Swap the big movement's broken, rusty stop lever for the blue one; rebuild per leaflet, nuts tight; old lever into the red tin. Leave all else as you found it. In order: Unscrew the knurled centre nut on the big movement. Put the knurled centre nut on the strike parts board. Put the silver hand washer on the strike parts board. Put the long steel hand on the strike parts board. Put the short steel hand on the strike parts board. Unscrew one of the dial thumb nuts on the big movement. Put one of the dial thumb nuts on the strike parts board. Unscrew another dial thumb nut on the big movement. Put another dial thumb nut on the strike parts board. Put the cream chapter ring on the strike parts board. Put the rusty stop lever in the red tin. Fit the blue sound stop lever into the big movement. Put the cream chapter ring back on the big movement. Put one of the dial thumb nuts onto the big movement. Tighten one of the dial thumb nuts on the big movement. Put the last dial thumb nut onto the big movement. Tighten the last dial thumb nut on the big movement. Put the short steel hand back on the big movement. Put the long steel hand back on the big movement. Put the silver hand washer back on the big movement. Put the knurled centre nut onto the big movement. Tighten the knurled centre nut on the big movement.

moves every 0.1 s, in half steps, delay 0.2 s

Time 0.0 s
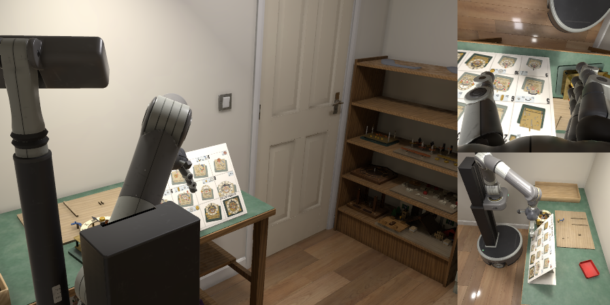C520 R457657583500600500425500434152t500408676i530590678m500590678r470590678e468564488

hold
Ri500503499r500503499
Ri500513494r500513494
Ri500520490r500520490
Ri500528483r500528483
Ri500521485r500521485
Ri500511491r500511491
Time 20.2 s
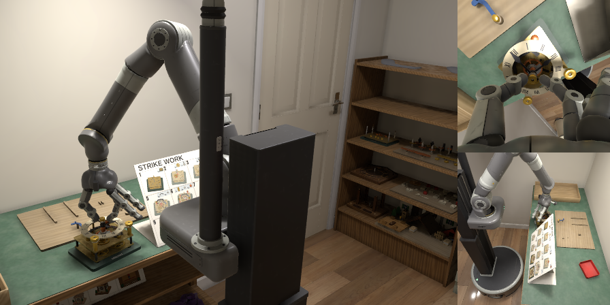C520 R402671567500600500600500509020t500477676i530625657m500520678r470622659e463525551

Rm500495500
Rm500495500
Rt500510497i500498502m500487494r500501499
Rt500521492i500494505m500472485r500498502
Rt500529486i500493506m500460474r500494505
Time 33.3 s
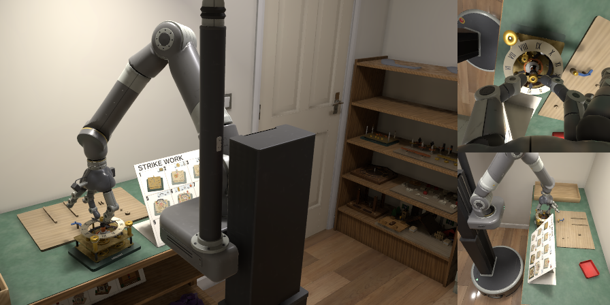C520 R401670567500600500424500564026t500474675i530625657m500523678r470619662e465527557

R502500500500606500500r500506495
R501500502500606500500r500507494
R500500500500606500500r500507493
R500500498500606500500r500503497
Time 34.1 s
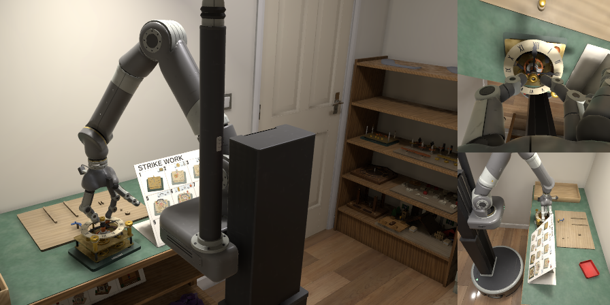C520 R401670567500600500571500570026t500474675i530625657m500523678r470622660e459524544

R500500500500582500500e492500482
R500500500502536500500
hold
R500500500500500500500
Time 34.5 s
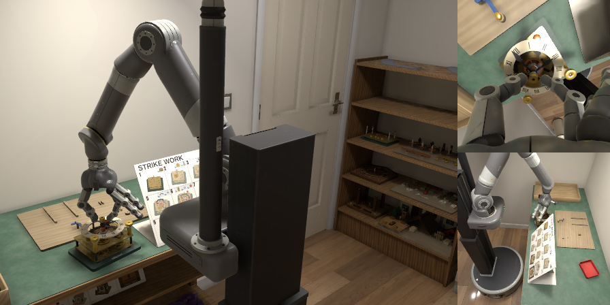C520 R401670567500600500600500509026t500474675i530625657m500523678r470625657e456524538

hold
hold
Rt500504500m500495500
hold
hold
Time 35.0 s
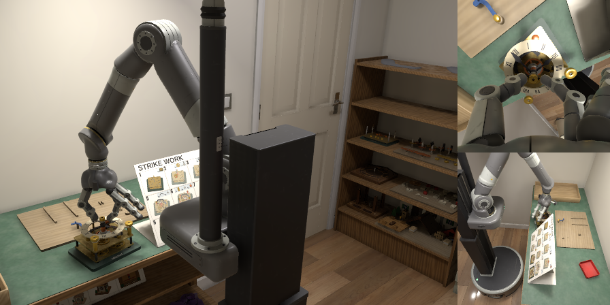C520 R401670567500600500600500509024t500475675i530625657m500523678r470625657e456524538

Rt500504500m500495500
Rm500495500
Rt500501501m500495500
Rt500502499i500499501m500496498r500499501
Rt500505498i500496504m500490496r500494505
Rt500509496i500493506m500486493r500493506
Ri500492506m500487494r500492506
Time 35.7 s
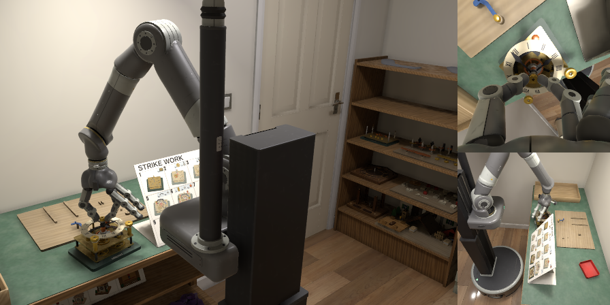C520 R401670567500600500600500509015t500479676i530624657m500517679r470625657e456524538

R500500500500476500500t500509497i500492506m500486495r500492506
R500500500500434500500i500492506r500492506
R500498502500404500500i500492505r500492505
R500498502500396500500i500492505r500492505
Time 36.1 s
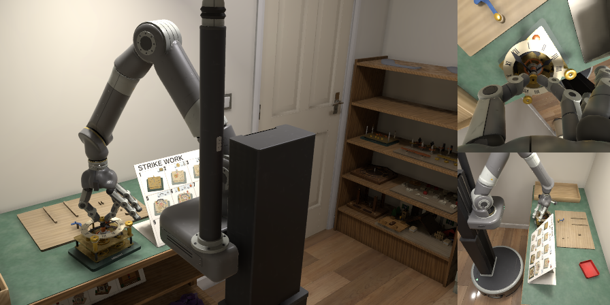C520 R401670567500600500599500516012t500480675i530616664m500516677r470616664e457524538

R500500502500398500500i500492505r500492505
R500500502500398500500i500492505r500492505
R500500500500398500500i500492505r500492505e515504534
R500500500500398500500i500491504r500494503
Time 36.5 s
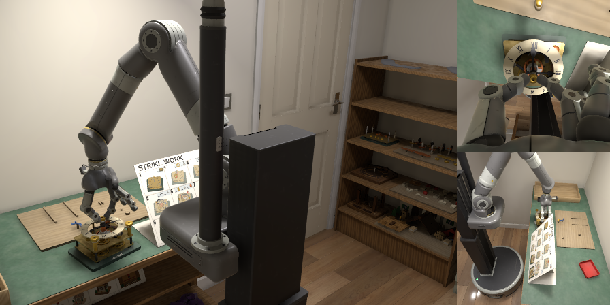C520 R401670567500600500560500580012t500480675i530606670m500516678r470606671e459524544

R498500500500396500500
R498500500500396500500
R498500500500398500500i500499501r500497501
R498500500500398500500
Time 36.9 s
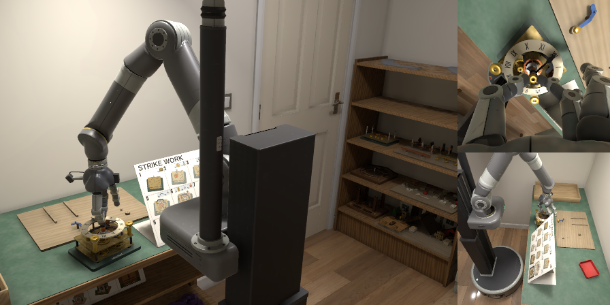C520 R401670567500600500484500599012t500480675i530596675m500516678r470598675e462525550

R498500500500398500500
R500500500500398498500e514512536
R500500500500398498500
R499502498498398500500
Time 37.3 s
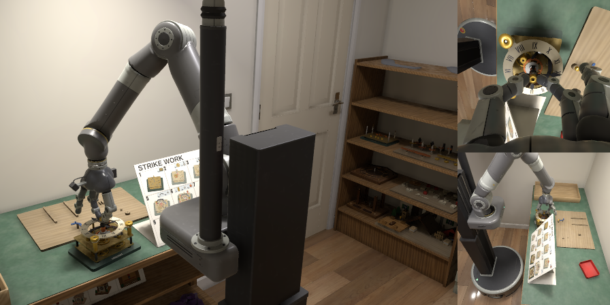C520 R401670567500600500413500549012t500480675i530595676m500515678r470595676e466527559

R500502498498398500500
R500500498500398500500
R500500498500398500500
R500502498500396500500
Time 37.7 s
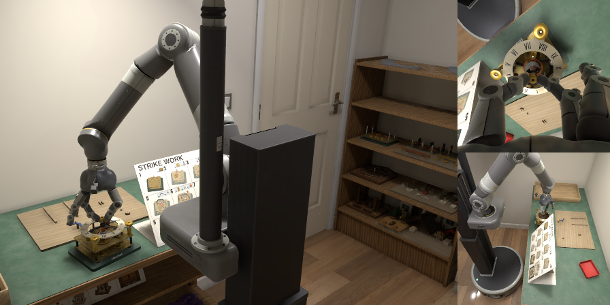C520 R401670567500600500402500482012t500480675i530595676m500515678r470595676e468529564

R500502498500396500500
R500500498500398498500
R500502498500398500500
R502502499500398500500e515520532
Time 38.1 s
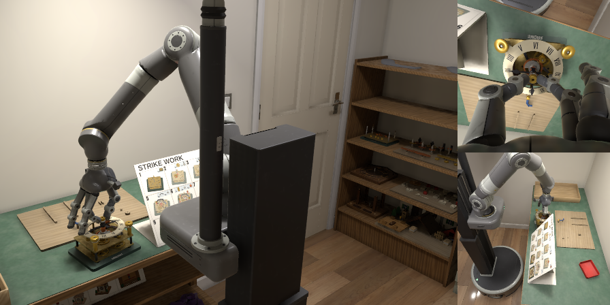C520 R401670566500600500445500417012t500480675i530595676m500515678r470595676e471532570

R502500499500398500500
R500502500500396500500
R500502500500420500500
R500502500500464500500
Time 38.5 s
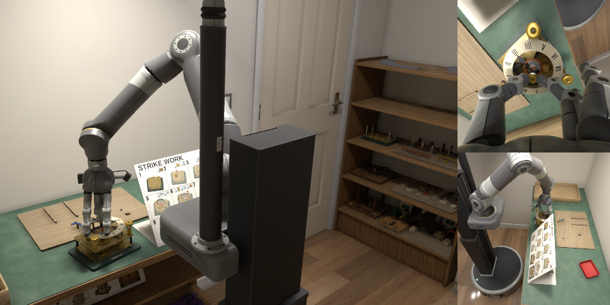C520 R401670566500600500521500402012t500480675i530595676m500515678r470595676e475536577

hold
hold
R500500498t500507497m500490496
R500498498500508500500t500502499m500497499
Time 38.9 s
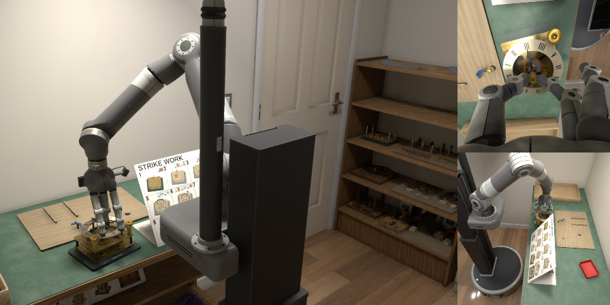C520 R401670566500600500554500416012t500480675i530595676m500515678r470595676e476538579

R500498498500524500500t500499500m500501500
R500498498500542500500t500498500m500502500
R500500500500568500500t500497500m500503500e483476465
R500500500500592500500t500496500m500504500
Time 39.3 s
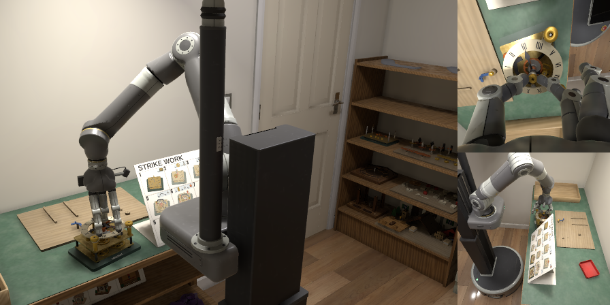C520 R401670566500600500543500410015t500478676i530595676m500516678r470595676e476537578

R498498500500602500500m500504500
R500498502500602500500t500499500i500510495m500504500r500510495
R500498502500604500500i500517491m500503500r500519490
R498500500500606500500i500520488r500520488
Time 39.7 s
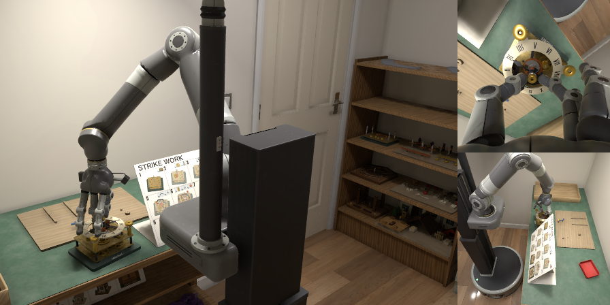C520 R401670566500600500475500403023t500474676i530595676m500520678r470595676e472532571

R498500500500608500500i500515490r500515490
R500500502500606500500i500511491m500501500r500506495
R501498502500606500500i500509493r500506495
R500498502500606500500r500506495
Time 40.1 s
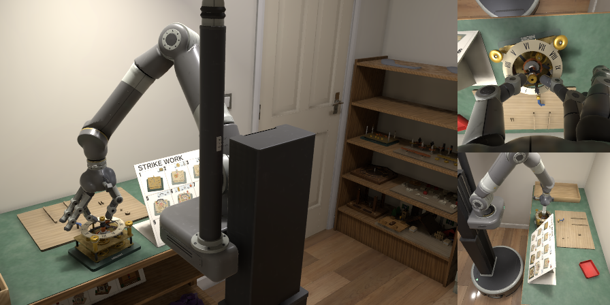C520 R400670566500600500412500453025t500474676i530617664m500523678r470616665e468529564

R500500500500606500500i500504497r500506494
R500500500500608500500e489494475
R500498502500608500500r500502498
R501500502500606500500r500503497
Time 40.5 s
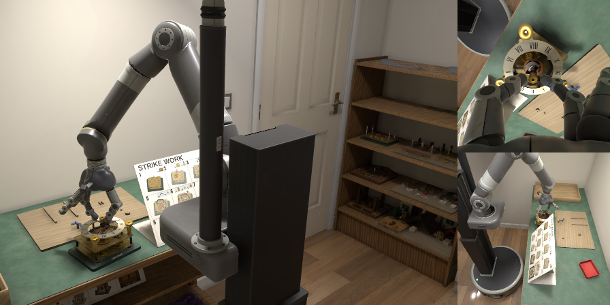C520 R401670566500600500406500533026t500474676i530624657m500523678r470622659e465527557

R502500500500606500500i500501499r500503497
R502500499500606500500r500505496
R502500500501606502500
R502500500502606500500r500505496
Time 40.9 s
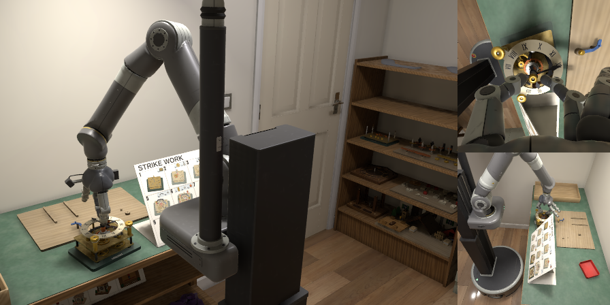C520 R401670567501600500461501592026t500474676i530624658m500523678r470620662e462525551

R502500499500606500500r500504496
R500500500500608500500r500502498
R500500500500608500500
R500500498500606500500
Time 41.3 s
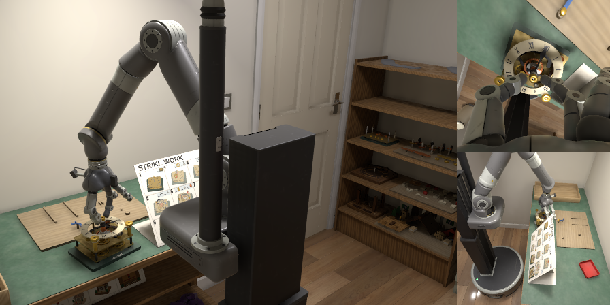C520 R401670567500600500542500591026t500474676i530623658m500523678r470624657e459524544

R502500499500606500500e489498475
R502502499500604500500
R500502500502568500500
R498500500502524500500
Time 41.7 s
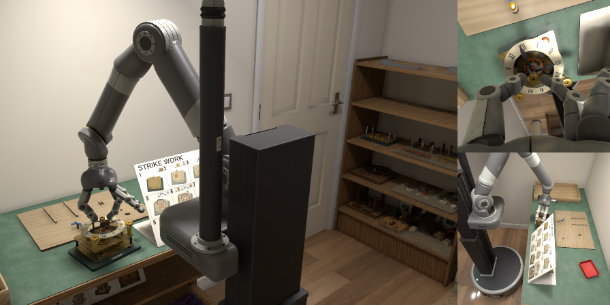C520 R401670566500600499595500530026t500474676i530623658m500523678r470625657e456524537

R500500500
hold
Rt500502500m500498500
Rt500505500m500495500
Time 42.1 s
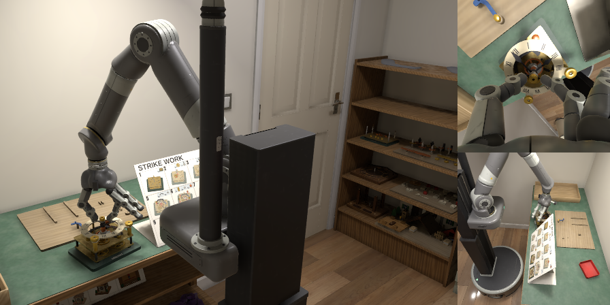C520 R401670566500600500600500509026t500474676i530623658m500523678r470625657e455524535

hold
Rt500505500m500495500
Rt500505500m500495500
Rt500499500m500495500
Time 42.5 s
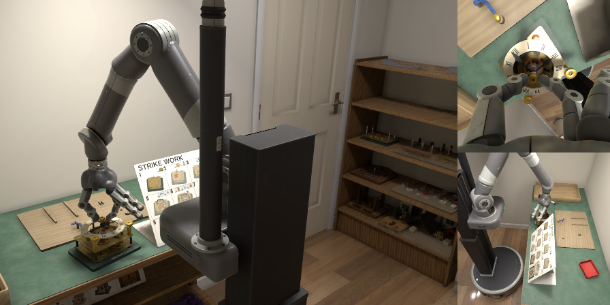C520 R401670566500600500600500510018t500478676i530623658m500519678r470625657e455524535

Rt500502499i500501499m500497499r500499501
Rt500505498i500499501m500492497r500495504
Rt500510496i500495504m500487494r500493506
Rt500510496i500491507m500486494r500493506
R500498500500498500500t500510496i500492507r500492506
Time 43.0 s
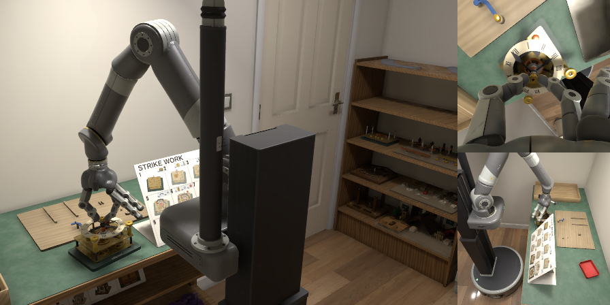C520 R401670566500600500600500510014t500479676i530622659m500516678r470622659e455524535

R500498500500464500500t500510497i500492506r500492506
R501500502500422500500i500492506r500492506
R501500502500402500500i500495504r500492505
R500498502500398500500r500492505
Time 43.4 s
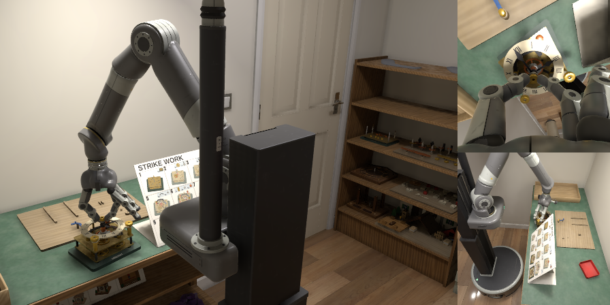C520 R401670567500600500592500538012t500480676i530609669m500516678r470612667e456524537

R500498502500398500500r500492504
R500500502500396500500i500501499r500492504e516502537
R500500502500396500500
R500500502500398500500r500493503
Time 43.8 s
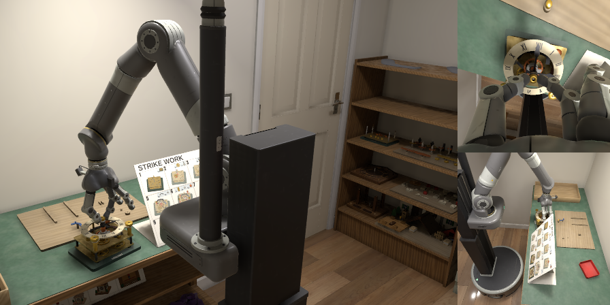C520 R401670567500600500546500589012t500480676i530607671m500516678r470603672e458524541

R498500500500398500500
R498500500500398500500
R498500500499398498500
R498500500500398498500
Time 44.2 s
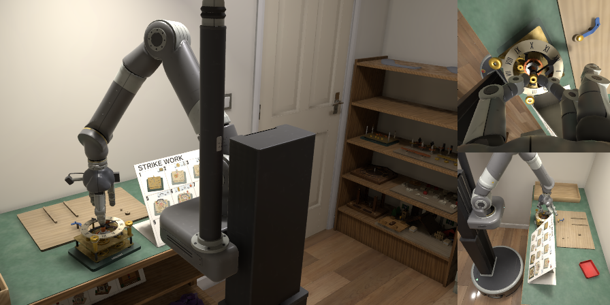C520 R401670567500600500469500595012t500480676i530603673m500516678r470596676e461525548

R498500500500398500500
R498500500500398500500
R498500500498396500500
R499500498498396500500e516512537
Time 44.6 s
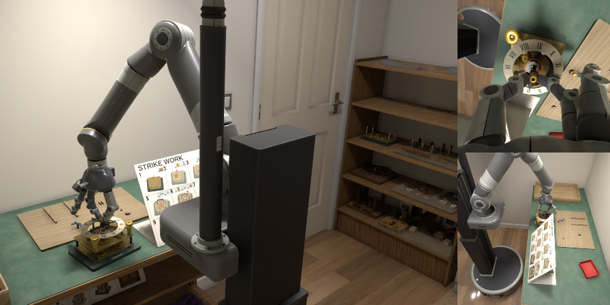C520 R401670567500600500410500544012t500480676i530603673m500516678r470595676e464526554

R499500498500398500500
R500500498500398500500
R501502496500398500500
R500502498500398500500
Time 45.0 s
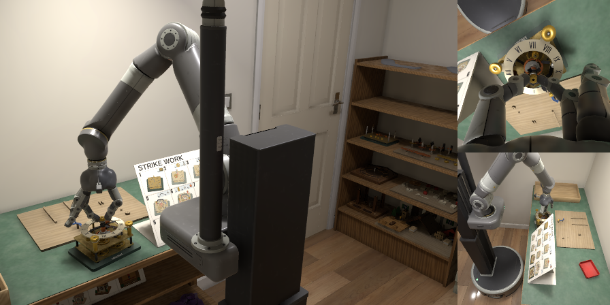C520 R401670567500600500406500466012t500480676i530603673m500516678r470595676e467528561

R500500498500398500500
R500500498500398500500
R502502499500396500500e515518534
R502502499500396500500
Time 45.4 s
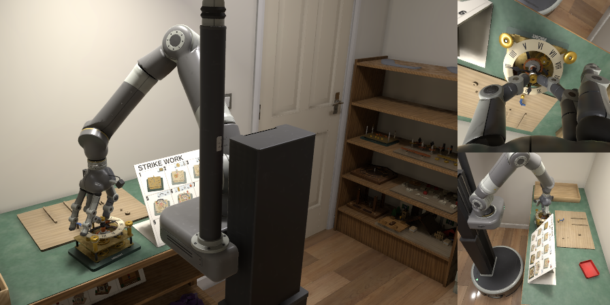C520 R401670566500600500458500409012t500480676i530603673m500516678r470595676e470531568

R502500499500398498500
R502500499500402498500
R500500500495434497500
R500498502489474495500
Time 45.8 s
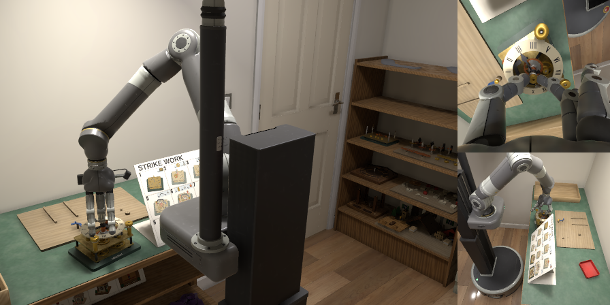C520 R401670566500600500536500407012t500480676i530603673m500516678r470595676e473534574

R500496500491496496500
R502494499
hold
R500498498
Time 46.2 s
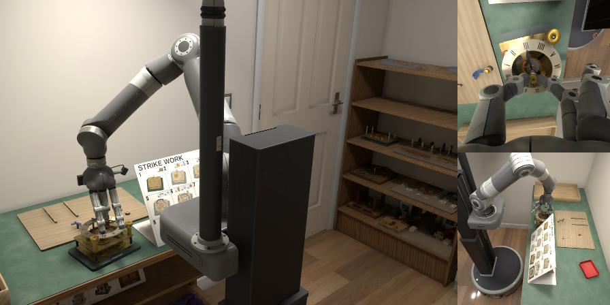C520 R401669566503600495555494417012t500480676i530603673m500516678r470595676e475538579

hold
hold
R502484499
R501468502500504500500
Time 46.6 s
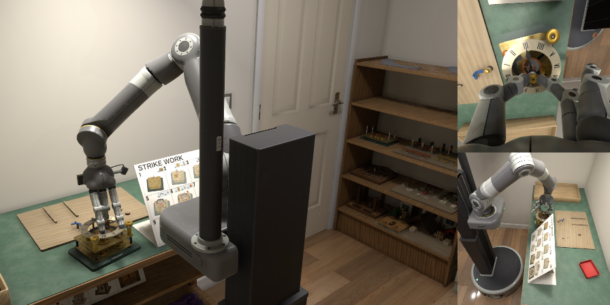C520 R401669566503600495555494416012t500480676i530603673m500516678r470595676e475538579

R497466520500520500500
R495476540500540500500
R491488564500564500500
R492496578500582500500e507508512
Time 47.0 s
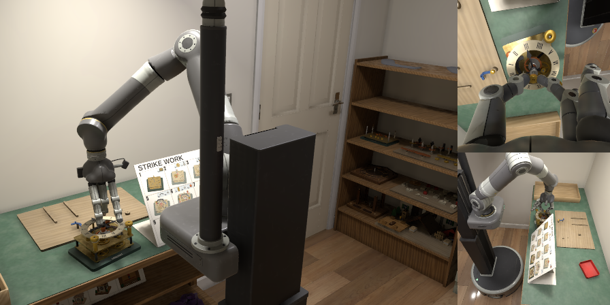C520 R401663569503600494545494411012t500480676i530603673m500516678r470595676e477535578

R492500586500590500500e505510513
R491500592500594500500
R491500592500596500500
R493500591500596500500
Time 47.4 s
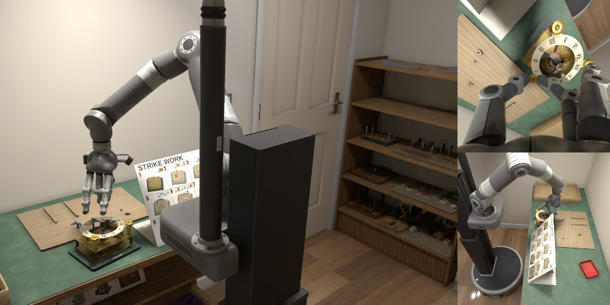C520 R399663587499600494483494402012t500480676i530603673m500516678r470595676e479536579

R499500592502594500500
R506500592502594500500
R518500590502596500500
R531506587502592500500
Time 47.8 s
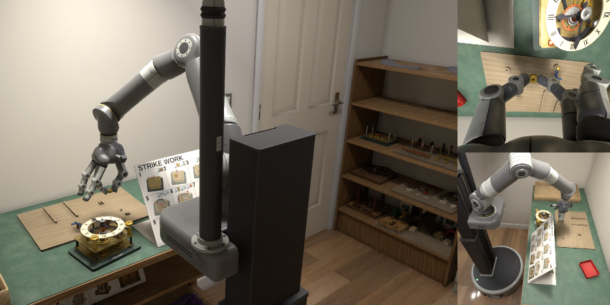C520 R398663607495600496421494439012t500480676i530603673m500516678r470595676e477538580

R537534572501576502500
R535566553501556502500
R523586532500534500500
R511588515500516500500
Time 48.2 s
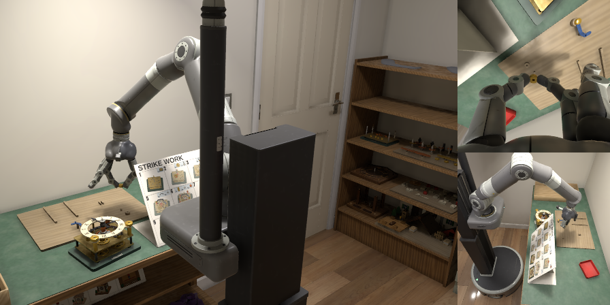C520 R404668625493600500400493498012t500480676i530603673m500516678r470595676e476540582

R505578503
R502562499502500500500
R500534498
hold
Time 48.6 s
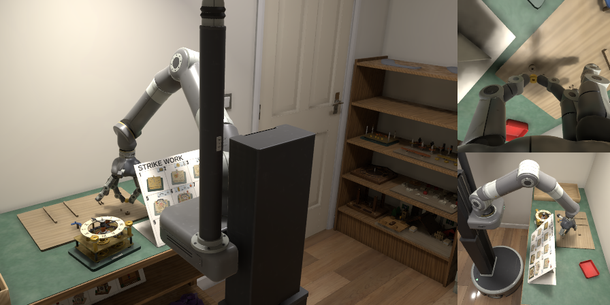C520 R407686628494600500401494511012t500480676i530603673m500516678r470595676e473549588

hold
hold
R500514498e500510508
R500530498e495518511
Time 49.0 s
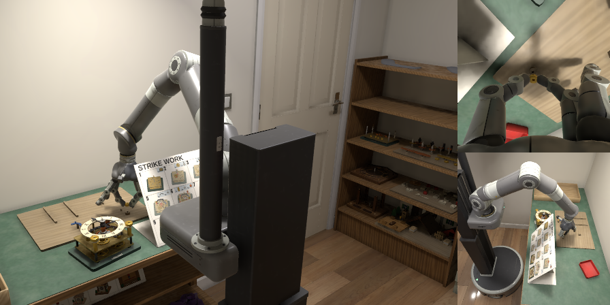C520 R407689628493600500401493511012t500480676i530603673m500516678r470595676e471551589

R502532499e492518508
R500524498e494514507
R500512500e497508503
R500504500e498502501
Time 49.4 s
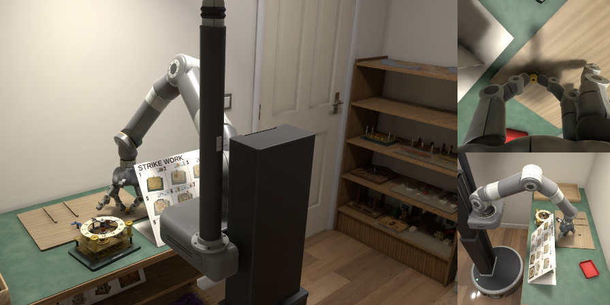C520 R407694628494600500401494511012t500480676i530603673m500516678r470595676e470554591

hold
hold
Rt500508497i500503498m500490497
Rt500503499i500501499m500497499
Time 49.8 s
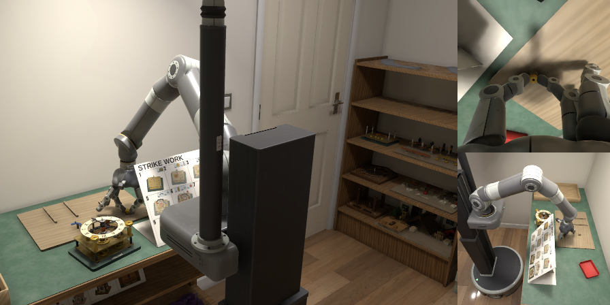C520 R407695628493600500401493510012t500480676i530603673m500516678r470595676e470555592

Rt500499500i500501500m500501500
Rt500497500m500502499
Rt500496500m500502499
Rt500495500i500501500m500503500
